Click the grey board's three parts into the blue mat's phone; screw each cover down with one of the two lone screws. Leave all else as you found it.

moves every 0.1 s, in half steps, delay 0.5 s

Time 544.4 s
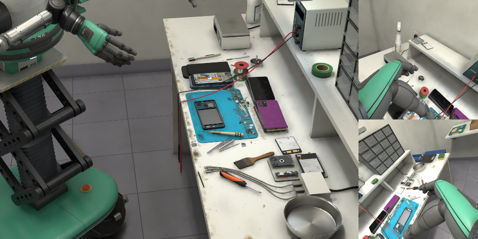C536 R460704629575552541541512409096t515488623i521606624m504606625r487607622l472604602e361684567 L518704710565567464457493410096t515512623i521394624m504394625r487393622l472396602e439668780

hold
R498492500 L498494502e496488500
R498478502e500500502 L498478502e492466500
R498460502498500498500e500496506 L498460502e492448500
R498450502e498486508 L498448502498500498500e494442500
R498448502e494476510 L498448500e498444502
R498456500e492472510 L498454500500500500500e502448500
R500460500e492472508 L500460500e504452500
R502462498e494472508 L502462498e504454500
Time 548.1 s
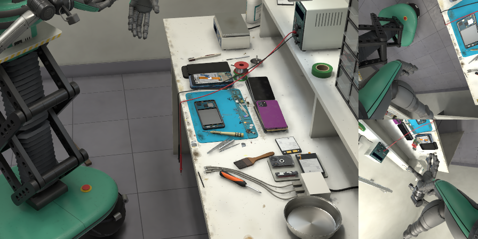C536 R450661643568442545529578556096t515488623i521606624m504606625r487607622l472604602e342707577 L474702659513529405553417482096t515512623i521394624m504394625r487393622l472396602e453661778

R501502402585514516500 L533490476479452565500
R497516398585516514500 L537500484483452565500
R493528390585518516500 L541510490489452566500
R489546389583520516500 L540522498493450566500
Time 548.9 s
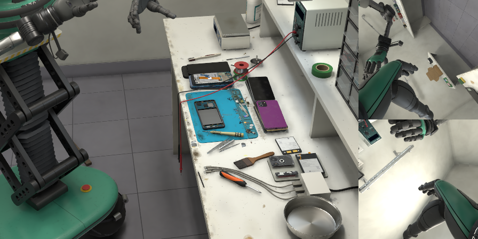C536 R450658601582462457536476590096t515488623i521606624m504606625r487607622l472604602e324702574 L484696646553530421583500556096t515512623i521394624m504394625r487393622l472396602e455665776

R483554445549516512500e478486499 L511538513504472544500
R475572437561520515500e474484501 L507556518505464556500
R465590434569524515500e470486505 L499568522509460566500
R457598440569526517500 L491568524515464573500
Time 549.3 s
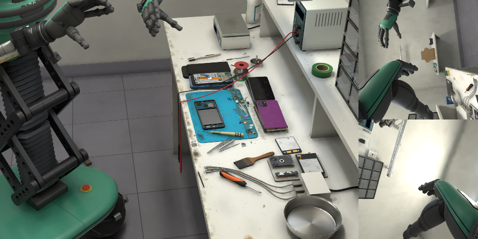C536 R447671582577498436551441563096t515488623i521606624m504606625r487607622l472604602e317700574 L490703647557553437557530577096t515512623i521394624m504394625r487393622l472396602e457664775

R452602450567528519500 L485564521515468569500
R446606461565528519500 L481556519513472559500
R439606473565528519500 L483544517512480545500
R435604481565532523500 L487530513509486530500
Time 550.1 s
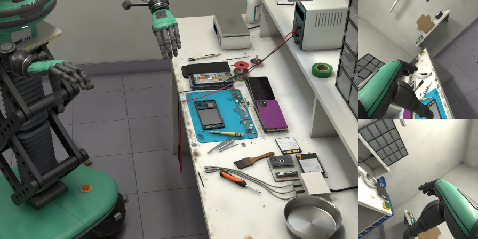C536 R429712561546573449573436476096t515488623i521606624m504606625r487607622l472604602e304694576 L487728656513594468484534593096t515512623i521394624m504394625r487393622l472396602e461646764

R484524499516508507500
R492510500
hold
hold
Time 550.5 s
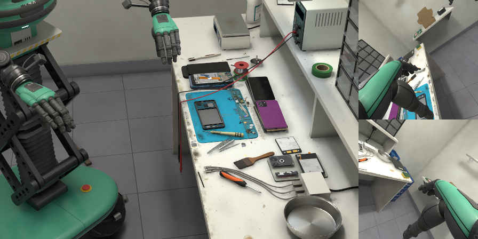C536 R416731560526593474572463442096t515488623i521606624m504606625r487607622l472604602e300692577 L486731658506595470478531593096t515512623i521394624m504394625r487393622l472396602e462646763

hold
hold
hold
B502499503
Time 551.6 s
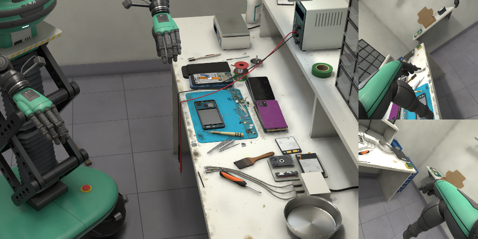C536 R416734560523595480572469438096t515488623i521606624m504606625r487607622l472604602e303691574 L487731659507595470477531592096t515512623i521394624m504394625r487393622l472396602e461646762

B534487544
B537486548
B540485551
B543484554
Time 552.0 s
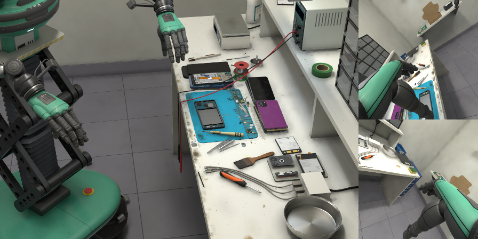C536 R431734555525595482577470444096t515488623i521606624m504606625r487607622l472604602e318691560 L493731660509595471469531590096t515512623i521394624m504394625r487393622l472396602e459646761

B544483556
B545483557
R502500500 B546483557
B546484558
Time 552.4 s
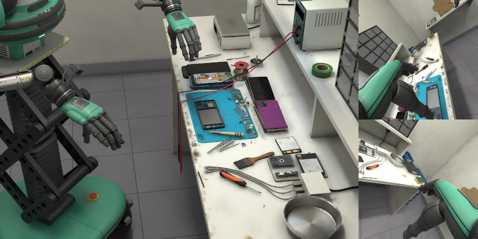C536 R456734552527595486584470455096t515488623i521606624m504606625r487607622l472604602e345691540 L503731663513595472457531585096t515512623i521394624m504394625r487393622l472396602e456646759

B545484558
B544484557
B543484555
B542484553
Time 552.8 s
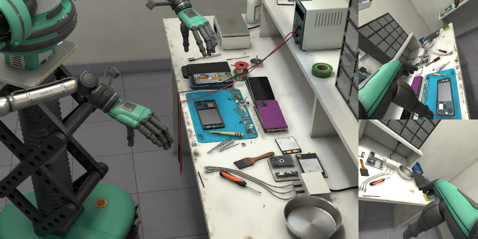C536 R487735551529595490590470470096t515488623i521606624m504606625r487607622l472604602e380691521 L516731669517595475444531577096t515512623i521394624m504394625r487393622l472396602e452646756

B540485550
B537486546
B533487542
B529488538
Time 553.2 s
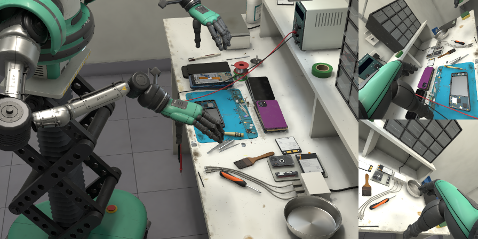C536 R520735557530595496594470486096t515488623i521606624m504606625r487607622l472604602e419691509 L527731678521595478431531566096t515512623i521394624m504394625r487393622l472396602e449646753

B526490534
B522492529
B518493523
B514494517
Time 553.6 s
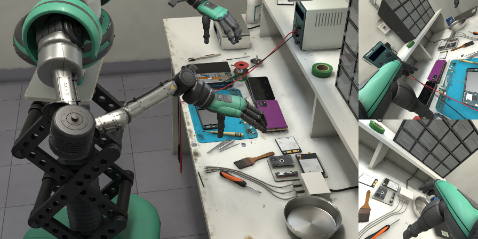C536 R546735566530595500595470500096t515488623i521606624m504606625r487607622l472604602e452691503 L535731687524595482422530555096t515512623i521394624m504394625r487393622l472396602e448646749

B509496511
B504498506
hold
hold
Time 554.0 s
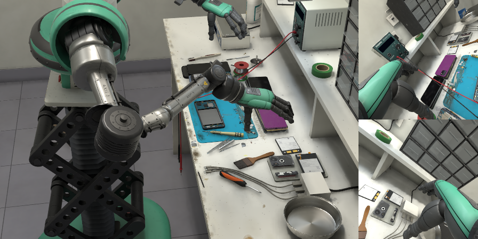C536 R562735574530595503595470509096t515488623i521606624m504606625r487607622l472604602e472691503 L540731693526595484417531547096t515512623i521394624m504394625r487393622l472396602e447646747

hold
hold
hold
hold
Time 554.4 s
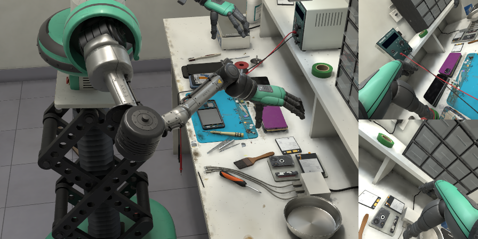C536 R567735577530595504595470512096t515488623i521606624m504606625r487607622l472604602e478691503 L541731695526595485416530545096t515512623i521394624m504394625r487393622l472396602e446646747

hold
hold
hold
Ri501500500r500487501l500497502
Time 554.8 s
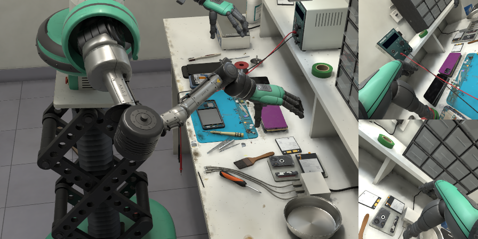C536 R566735577530595504595470512096t515488623i521606624m504606625r487607622l472604602e478691503 L541731695527595485416531545096t515512623i521394624m504394625r487393622l472396602e446646747

Ri502500500m501500500r500460494l502476507
Rm502500500r502439468l506444494
Ri502500500m502500500r503448451l507439465
Rr502475452l504461454
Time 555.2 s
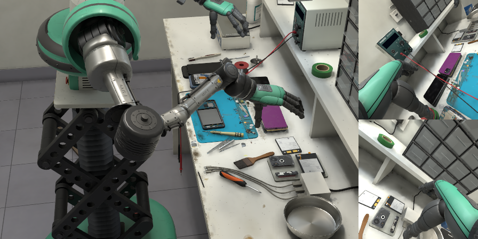C536 R566735577530595504595470512096t515488623i521606624m504606625r487607622l472604602e478691503 L541731695527595485416531545096t515512623i521394624m504394625r487393622l472396602e446646747

Rr501495473l502489464
Rl500500488
R500500500t500501500i500497501m500499500l501501494
R504512502500500504500t500506501i500492501m500493500r500500499
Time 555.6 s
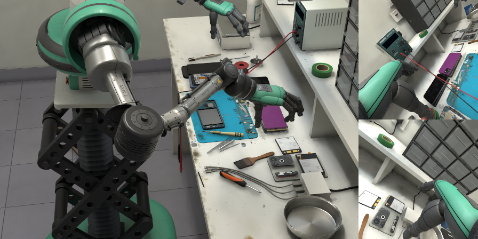C536 R566735577530595504595470512096t515488623i523606624m506606625r489545593l477549597e478691503 L541731695527595485416531545096t515512623i521394624m504394625r487393622l472396602e446646747

R512530505500500510500t500511501m500488500
R520552507497500516500t500508501i500495500m500488500
R528570507497500520500t500506500i500496500m500495500
R540582510497500526500t500502500i500498500
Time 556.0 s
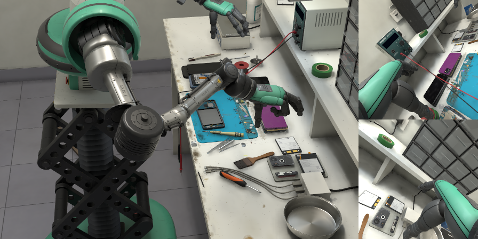C536 R566735577530595504595470512096t515488623i524605624m506606625r490540567l478538562e478691503 L541731695527595485416531545096t515512623i521394624m504394625r487393622l472396602e446646747

R551584512497500530500t500510501i500495501m500496500r500500499l500500499
R565576515497500524500t500502500i500498500m500498500r500500501l500500501
R575566513499500512500t500507500i500497500m500497500r500500499l500500499
R576550511500500506500t500497499i500500499m500501500r500500501l500500501
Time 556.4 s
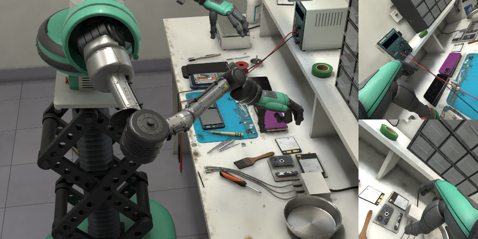C536 R570745578519598502597480512082t515498624i524596625m506594625r490540566l479539560e482698507 L541731695527595485416531545096t515512623i521394624m504394625r487393622l472396602e446646747

R568536509t500497500
R552520506500500500500i500501500
R536512504500500500500
R520504501
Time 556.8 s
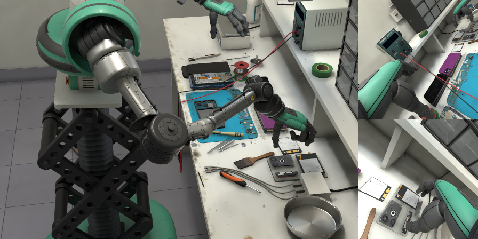C536 R583762581502600501599498513074t515504625i524592626m506592625r490540566l479539560e493708521 L541731695527595485416531545096t515512623i521394624m504394625r487393622l472396602e446646747

hold
R500500498
hold
hold
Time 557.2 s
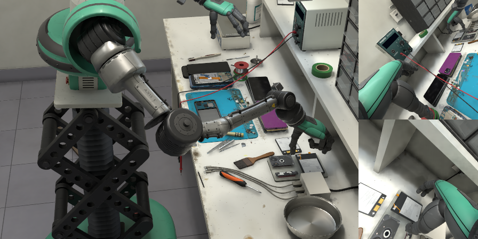C536 R594768582499600500599501513077t515501625i524593625m506593625r490540566l478539560e500711530 L541731695527595485416531545096t515512623i521394624m504394625r487393622l472396602e446646747

hold
R500510498e502496500
R500522498e502500502
R502534498
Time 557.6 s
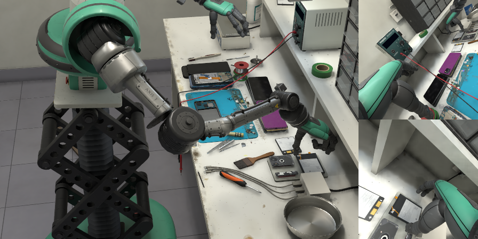C536 R595769582500600500599500513077t515501625i524593626m506593625r490540566l478539560e501711531 L541731695527595485416531545096t515512623i521394624m504394625r487393622l472396602e446646747

R502542498
R502540498
R500532500
R500520500
R500512500
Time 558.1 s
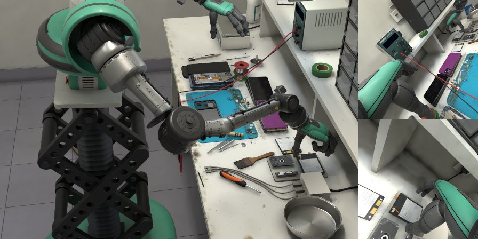C536 R595772582500600500599500513077t515501625i524593626m506593625r490540566l478539560e501711532 L541731695527595485416531545096t515512623i521394624m504394625r487393622l472396602e446646747

hold
hold
Rt500502500i500498500m500497500
Rt500508500i500492500m500492500
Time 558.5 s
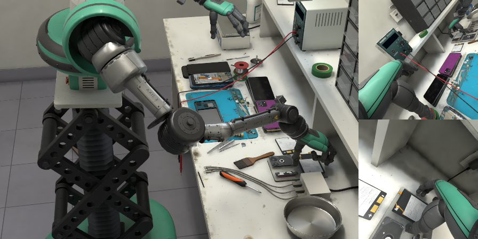C536 R595780582500600500599500513077t515501625i524593626m506593625r490540566l478539560e501713534 L541731695527595485416531545096t515512623i521394624m504394625r487393622l472396602e446646747

Rt500511500i500489500m500488500
Rt500511500i500489500m500489500
Rt500501500i500500499m501500500
Rt500506500i500499500m500500499r500500499l501500499
Rt500512500i499497500m500497499r500500497l501500497
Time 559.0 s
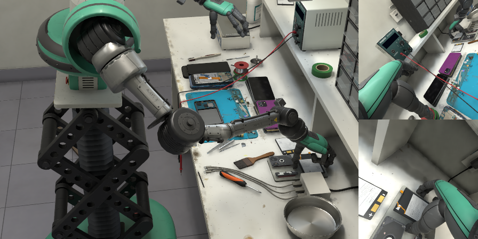C536 R595781582500600500599500513076t515501625i524592626m506591625r490540566l478539560e501714534 L541731695527595485416531545096t515512623i521394624m504394625r487393622l472396602e446646747

Rt501515499i499493500m500494499
Rr500500497l501500497
Rt501515499i500492500m500492499r500500497l501500497
Ri500491500
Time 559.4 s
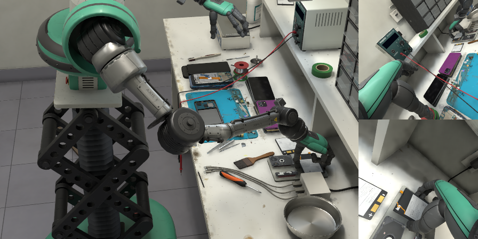C536 R595781582500600500599500513063t515507625i524585625m506585625r490540566l479539560e500714534 L541731695527595485416531545096t515512623i521394624m504394625r487393622l472396602e446646747

Rr500500497l500500498
Rr500500497l500500498
hold
R498488500i499492499r500501497l500501498
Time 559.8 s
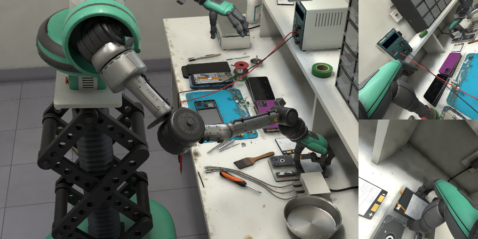C536 R595781582500600500599500513060t515509625i523584625m506584625r490540562l479539556e501713534 L541731695527595485416531545096t515512623i521394624m504394625r487393622l472396602e446646747

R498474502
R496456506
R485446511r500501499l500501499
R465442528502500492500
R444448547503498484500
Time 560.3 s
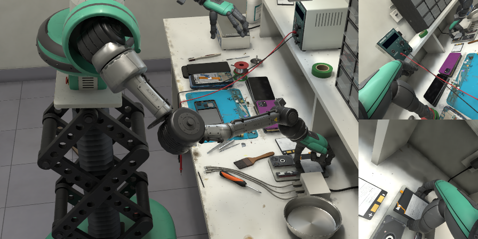C536 R595780582500600500599500513059t515509625i524583626m506583625r490540559l479539554e500713534 L541731695527595485416531545096t515512623i521394624m504394625r487393622l472396602e446646747

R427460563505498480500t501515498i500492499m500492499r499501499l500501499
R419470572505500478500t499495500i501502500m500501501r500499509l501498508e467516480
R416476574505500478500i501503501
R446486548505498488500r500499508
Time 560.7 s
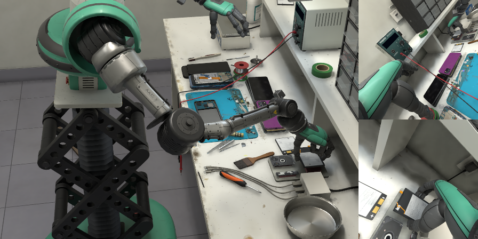C536 R593771584501600500599499513059t515509625i524583625m506583625r490541557l478541552e499712530 L541731695527595485416531545096t515512623i521394624m504394625r487393622l472396602e446646747

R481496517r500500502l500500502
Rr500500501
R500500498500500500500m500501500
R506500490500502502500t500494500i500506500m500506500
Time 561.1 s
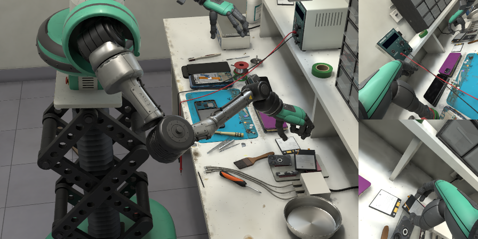C536 R578762598517598504598483513041t516521624i524576625m506577625r490540561l479540555e492715525 L541731695527595485416531545096t515512623i521394624m504394625r487393622l472396602e446646747

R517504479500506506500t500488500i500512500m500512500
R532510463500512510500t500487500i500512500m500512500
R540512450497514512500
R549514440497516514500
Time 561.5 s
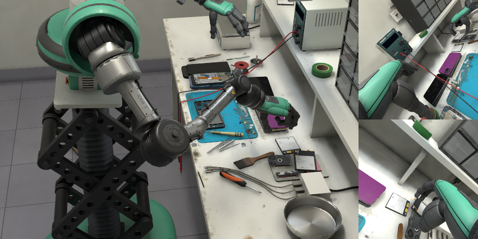C536 R573761602520598506597479513048t515515624i524578626m506578625r490540566l479539559e491716525 L541731695527595485416531545096t515512623i521394624m504394625r487393622l472396602e446646747

R551516434497518516500
R547516440497518516500
R540512448497514514500
R530508463500510510500
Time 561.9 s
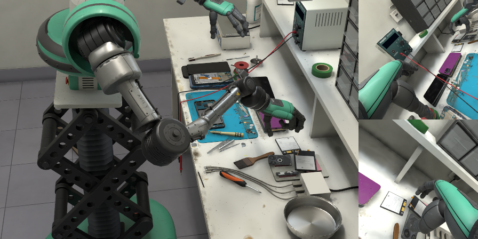C536 R578763596515599504598484507071t515504624i524590626m506590625r490540566l479539559e492715526 L541731695527595485416531545096t515512623i521394624m504394625r487393622l472396602e446646747

R519506475500508506500
R511502486
R504500494
hold
